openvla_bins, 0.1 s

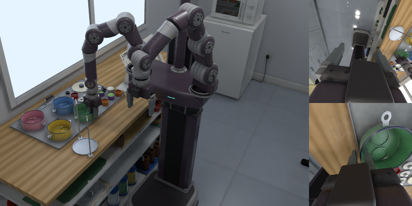R -355 67 1889, -4 83 56, -87 -30 38, 24. L -58 22 1363, -4 83 56, -86 -32 41, 94. Base. Camera 1174, 4 -83 -56

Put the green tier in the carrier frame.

128 128 128 127 128 127 0 128 128 128 128 128 128 255 128 128 128
